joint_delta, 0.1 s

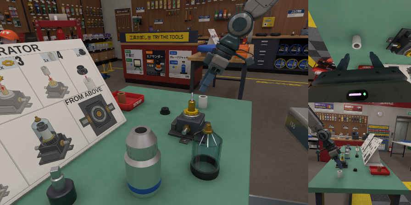R joints 37 8 26 134 5 14 -14, 486 -75 887, 44 -1 -90, 3 100 0, 62. Torso joints 411. Camera 518 579 1085, 21 -90 -38, -98 -22 -3

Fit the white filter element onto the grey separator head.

R560471541545578498409500
